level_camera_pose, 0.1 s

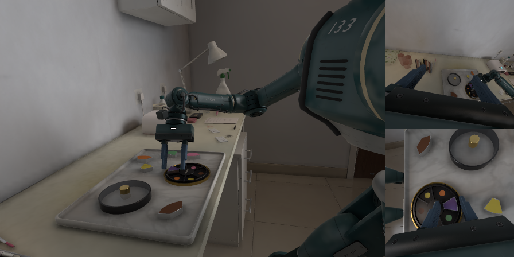R -74 292 658, -9 87 -48, -98 0 17, 45. L -63 -90 302, -73 47 49, 53 -8 85, 110. Base. Camera 332, -2 27 96, 100 6 0
R482573414491587452402500517045 L484477326427547549553492585110 B500500500

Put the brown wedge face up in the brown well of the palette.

R482570414491587452402500518045
